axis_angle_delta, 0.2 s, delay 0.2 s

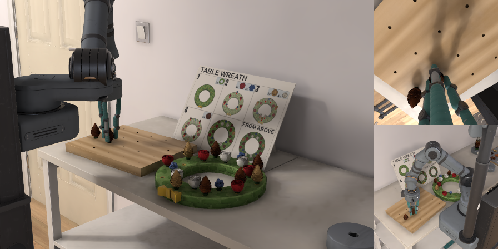R 418 155 54, 0 0 -100, 13 -99 0, 31. Camera -645 -1271 649, 68 67 -30, 70 -71 1

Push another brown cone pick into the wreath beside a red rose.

position: 0.0 -0.3 4.7; gripper: 2.6
